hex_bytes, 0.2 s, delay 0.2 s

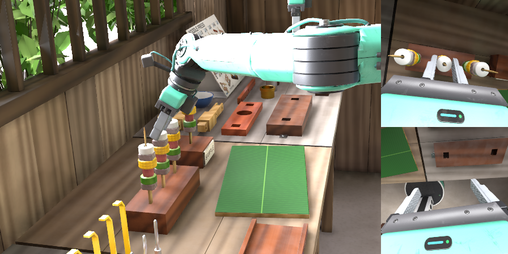R 299 299 1685, 0 100 0, 17 0 99, 110. L -97 419 1214, -47 87 14, 28 0 96, 32. Camera 608, -2 32 95, 100 6 0

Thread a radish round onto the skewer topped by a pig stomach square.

8008008008008008000007FF803809800800800827
